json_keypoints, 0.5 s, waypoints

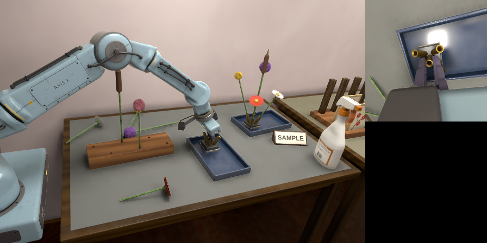R 765 131 67, 39 2 -92, 6 -100 0, 12. Base. Camera 330 -659 628, 32 80 -50, 94 -33 7
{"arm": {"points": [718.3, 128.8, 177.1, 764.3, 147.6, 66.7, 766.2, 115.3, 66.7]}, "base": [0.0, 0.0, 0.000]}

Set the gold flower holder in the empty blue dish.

{"arm": {"points": [716.4, 128.9, 172.5, 763.5, 152.5, 62.6, 765.7, 110.0, 62.6]}, "base": [0.0, -0.2, 0.000]}
